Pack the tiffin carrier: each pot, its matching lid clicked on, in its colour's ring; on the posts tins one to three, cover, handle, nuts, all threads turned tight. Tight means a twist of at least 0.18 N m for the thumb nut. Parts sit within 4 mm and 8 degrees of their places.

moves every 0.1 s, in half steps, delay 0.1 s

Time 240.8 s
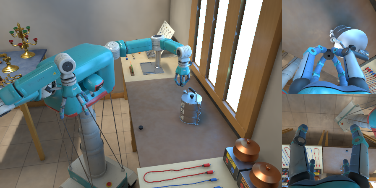C532 R423649461500600500555500584126t500427623i572500623m500572623r428500623e364620429 L559688574501600500600499508020t500515623i517500623m500482623r483500623e524642638

L498498500
hold
L500500500
L510508504
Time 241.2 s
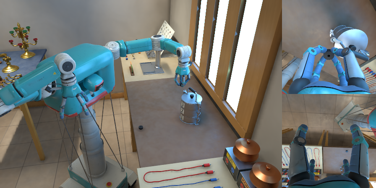C532 R423649461500600500555500584126t500427623i572500623m500572623r428500623e364620429 L559688574501600500600499508020t500515623i517500623m500482623r483500623e524642638

L520518507
L526522505
L524522505
L516520505500500500500
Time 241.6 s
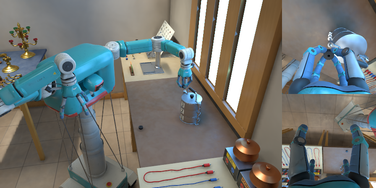C532 R423649461500600500555500584126t500427623i572500623m500572623r428500623e364620429 L563692575500600500600500508020t500515623i517500623m500482623r483500623e524643637

L506518502
L502514502
L500510500
L498510500
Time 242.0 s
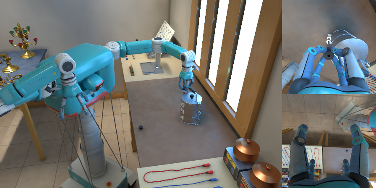C532 R423649461500600500555500584126t500427623i572500623m500572623r428500623e364620429 L565697575500600500600500508020t500515623i517500623m500482623r483500623e524645636

L498508500
hold
L498502502i484499492m500518491r516499492
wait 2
L498500502500542500500
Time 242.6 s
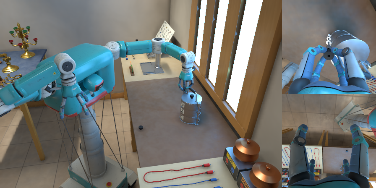C532 R423649461500600500555500584126t500427623i572500623m500572623r428500623e364620429 L565698575501600500600499508020t500515623i517500623m500482623r483500623e524646636

L498498502500582500500
L498498502502594500500
L498498502502590500500t500490495i488499494m500514494r512499494
L498498502500562500500t500497498i496500498m500505498r504500498
